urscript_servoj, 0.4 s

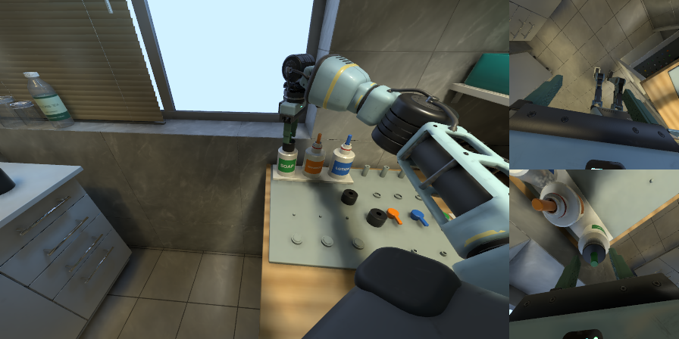R joints 132 47 -88 54 -90 103 -19, 622 -460 178, 0 1 -100, -46 89 1, 53. L joints 15 135 54 113 141 -95 53, 363 236 351, 0 0 -100, 0 -100 0, 110. Torso joints 341. Base. Head -33 36. Camera 209 -47 457, 68 -44 -59, -54 -84 0
servoj([2.3077, 0.8137, -1.5295, 0.9500, -1.5633, 1.7891, -0.3329]) # right
rq_move(133) # right
servoj([0.2611, 2.3634, 0.9346, 1.9660, 2.4571, -1.6497, 0.9311]) # left
rq_move(0) # left
set_torso([0.341])
set_base([0.000, 0.000, 0.0000])
set_head([-0.5742, 0.6366])

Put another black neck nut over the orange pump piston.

servoj([2.3719, 0.8679, -1.5090, 1.0233, -1.5584, 1.8682, -0.4119]) # right
rq_move(126) # right
servoj([0.2615, 2.3650, 0.9354, 1.9662, 2.4583, -1.6493, 0.9323]) # left
